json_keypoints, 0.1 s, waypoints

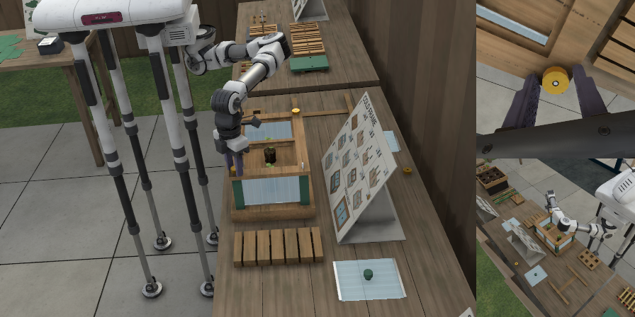R 370 -551 188, 0 -1 -100, 62 -78 1, 37. Base. Camera 519 -1766 1058, -9 82 -56, 99 3 -11
{"arm": {"points": [370.1, -549.0, 308.1, 351.7, -528.5, 187.9, 387.3, -573.0, 188.3]}, "base": [0.0, 0.0, 0.000]}

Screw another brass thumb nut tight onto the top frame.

{"arm": {"points": [370.6, -548.8, 308.3, 350.0, -530.5, 188.1, 390.4, -570.7, 188.5]}, "base": [0.3, 0.5, 0.000]}
